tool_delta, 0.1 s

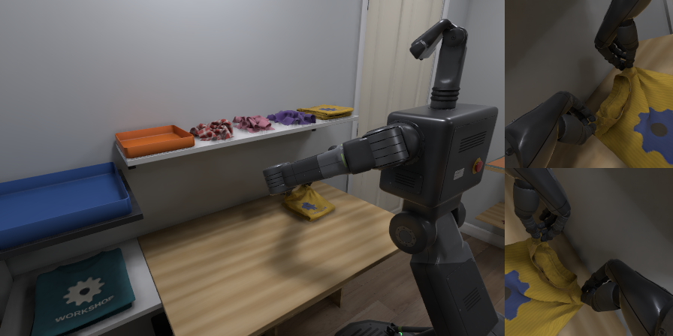R 268 613 1373, -10 98 16, -85 -17 50, 0, tips 15 38 125, 21 53 126, 4 52 126, -12 47 122, -27 49 110. L 145 618 1266, -10 98 17, 19 19 -96, 0, tips 16 -42 123, 21 -57 126, 4 -56 125, -13 -51 122, -28 -53 109. Base. Camera 1493, -2 35 94, 100 5 0

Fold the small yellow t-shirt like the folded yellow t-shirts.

R495515542499499500500t501521492i499487495m500494497r500501500 L492486539501500500500t501487495i499511496m500504498r500500500 B500500500
